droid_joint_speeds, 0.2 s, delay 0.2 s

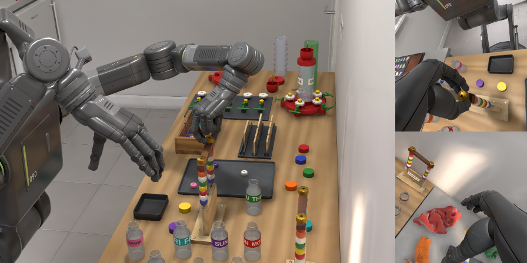R joints 134 59 -78 99 -87 103 -140, 436 -303 432, 0 0 -100, 100 0 0, 96, tips 15 -12 123, 21 106 124, 4 106 125, -13 107 122, -28 104 102. L joints 109 30 -89 63 135 -111 -98, 489 167 247, 0 0 -100, 80 60 0, 14, tips 15 -33 124, 24 -60 125, 6 -64 125, -10 -41 65, -21 -39 58. Torso joints 234. Base. Camera 745 -1081 914, -20 87 -46, 98 20 -5

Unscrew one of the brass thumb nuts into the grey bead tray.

[0.01, 0.00, 0.00, -0.01, 0.00, 0.01, 0.00, 0.00, 0.000, 0.000, 0.000, 0.000, 0.000, 0.000, 0.000, 0.000, 0.000, 0.000, 0.000, 0.000, 0.000, 0.000, 0.000, 0.19, 0.68, -0.17, 0.89, -0.09, 1.33, 1.78, 1.00, 0.000, -0.007, -0.003, 0.000, 0.000, 0.000, 0.000, 0.005, -0.002, 0.000, 0.000, -0.006, 0.000, -0.005, -0.009, -0.003, 0.000, 0.000, 0.00]
